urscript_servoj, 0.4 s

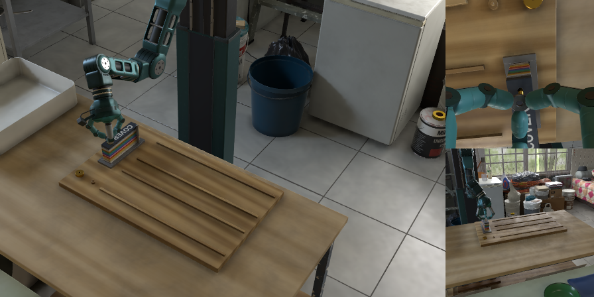R joints 6 25 97 31 -95 137, 538 8 115, -1 0 -100, -67 -74 1, 16, tips 0 -17 136, 14 8 136, -13 8 136. Torso joints 740. Base. Camera 1698 1014 1326, -69 -35 -64, -48 88 3
servoj([0.1081, 0.4302, 1.6954, 0.5493, -1.6607, 2.3846])
rq_move(228)
set_thumb([0.000, -0.017, 0.136])
set_index([0.014, 0.008, 0.136])
set_middle([-0.013, 0.008, 0.136])
set_torso([0.740])
set_base([0.000, 0.000, 0.0000])

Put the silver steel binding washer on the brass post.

servoj([0.1119, 0.4239, 1.6720, 0.5493, -1.6365, 2.3656])
rq_move(254)
set_thumb([0.000, -0.015, 0.135])
set_index([0.011, 0.006, 0.134])
set_middle([-0.011, 0.006, 0.134])
set_base([0.000, 0.000, -0.0003])
